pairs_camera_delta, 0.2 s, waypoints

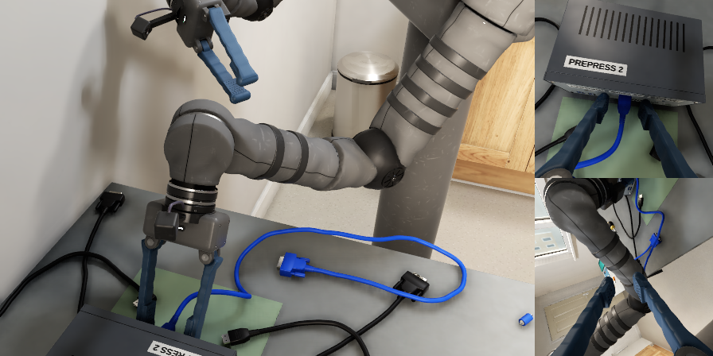R -39 -142 861, 50 82 -27, -27 44 85, 30. L -128 195 735, -19 97 13, -94 -22 27, 48. Camera 664, 0 -78 -62

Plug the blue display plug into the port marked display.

R: position x=+0 y=+0 z=+0 rotation rx=-0.1 ry=+0.0 rz=+0.0 | L: position x=+2 y=-7 z=-2
